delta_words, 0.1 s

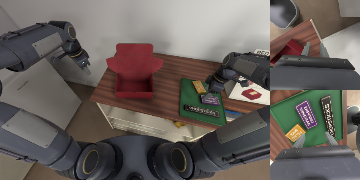R 406 510 338, 0 100 0, -48 0 -88, 72. L -268 424 424, 0 100 9, -69 -7 72, 33. Base. Head 0 55. Camera 1406, 0 82 57, 100 0 0

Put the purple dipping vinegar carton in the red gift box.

R right 30 down 13 ccw 9 L right 0 B500500500
